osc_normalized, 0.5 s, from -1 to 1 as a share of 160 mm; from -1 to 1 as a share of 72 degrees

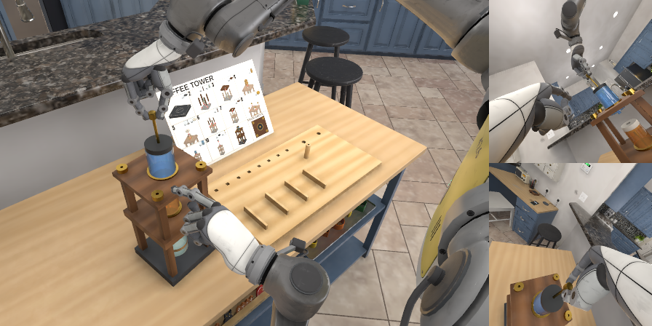R 664 74 456, -1 -1 -100, 80 60 -1, 3, tips 16 36 134, 17 63 135, 7 48 68, -11 46 60. L 495 171 329, 86 6 -50, -50 -3 -87, 0, tips 27 -85 102, 31 -118 131, 5 -44 70, -11 -40 63. Base. Camera 186 463 836, 42 -64 -65, -83 -56 2

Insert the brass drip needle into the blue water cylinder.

[-0.002, -0.001, -0.028, 0.000, 0.000, 0.000, 0.99, 0.000, 0.000, -0.006, 0.000, 0.000, 0.000, 0.000, 0.000, 0.000, 0.000, 0.000, 0.000, 0.000, 0.000, 0.000, 0.000, 0.000, 0.000, 1.00, 0.000, 0.000, 0.000, 0.000, 0.000, 0.000, 0.000, 0.000, 0.000, 0.000, 0.000, 0.000, 0.000, 0.000, 0.000]
